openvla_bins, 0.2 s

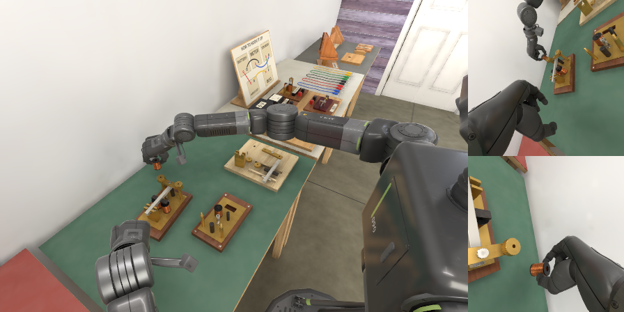R -288 22 902, -18 46 87, -97 7 -24, 12, tips 16 27 124, 15 64 125, 7 44 64, -10 41 57, -21 41 52. L -228 225 576, -33 65 69, 15 75 -64, 25, tips 15 -19 124, 15 -74 125, 6 -44 75, -10 -40 66, -21 -39 60. Base. Camera 713, 0 -75 -66

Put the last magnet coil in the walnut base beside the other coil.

140 110 100 128 121 122 0 128 128 128 128 128 128 128 128 128 127 129 128 128 128 128 128 128 128 128 128 128 66 128 128 128 128 128 128 128 128 128 128 128 128 128 128 128 128 128 128
